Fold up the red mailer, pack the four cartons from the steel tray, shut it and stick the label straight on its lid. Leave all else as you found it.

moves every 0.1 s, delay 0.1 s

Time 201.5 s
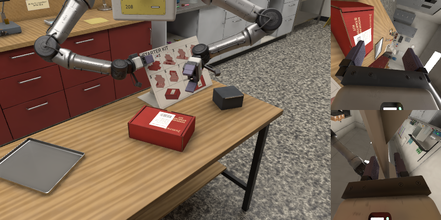C533 R480630572573500568441550563040e367608546 L523632508463537415485407466094e614582558

R476501477500500500507
R472499473
R475497476500500500521
R482495483
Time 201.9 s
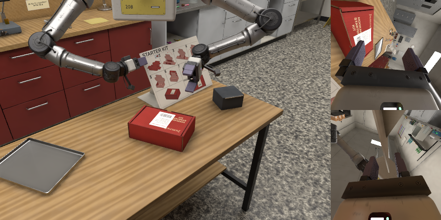C533 R471630563573500568441550563047e362604547 L523632508463537415485407466094e614582558

R487493487500499500523e491488497
R490491490
R492491491500500500519
R493491493
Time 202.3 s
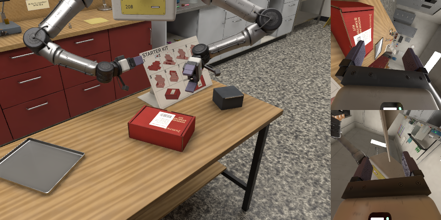C533 R465627558573500569440550563079e358599547 L523632508463537415485407466094e614582558

R493492495500500500511
R495495496
R497497497
hold
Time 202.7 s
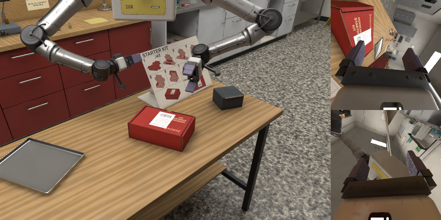C533 R463624556573500569441550563094e355597547 L523632508463537415485407466094e614582558

hold
hold
hold
hold
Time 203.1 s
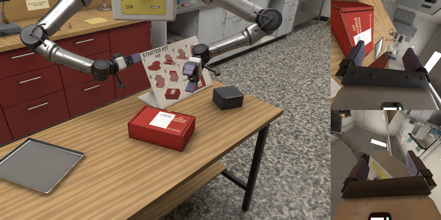C533 R462624556573500569441550563094e355597547 L523632508463537415485407466094e614582558

hold
hold
hold
hold
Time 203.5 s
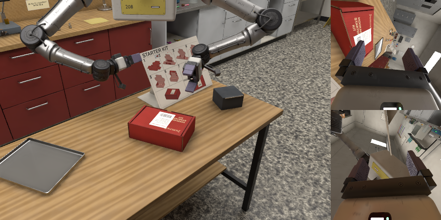C533 R462624556573500569441550563094e355597547 L523632508463537415485407466094e614582558

done
